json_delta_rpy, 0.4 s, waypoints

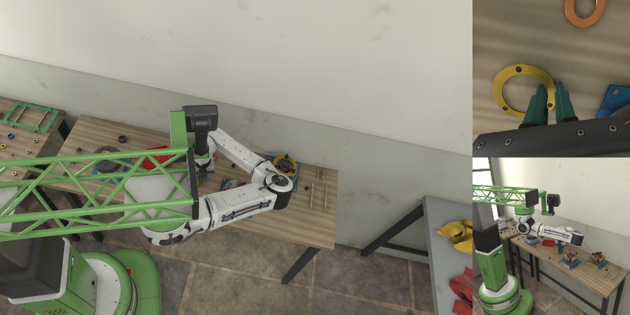R 466 337 12, 0 0 -100, 100 -3 0, 17. Base. Camera 374 -378 1313, 16 52 -84, 98 -15 10

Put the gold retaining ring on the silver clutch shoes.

{"arm": {"position": {"x": 20.8, "y": -13.8, "z": 57.4}, "rotation": {"roll": 0.0, "pitch": 0.0, "yaw": -1.8}, "grip": 0.09}}
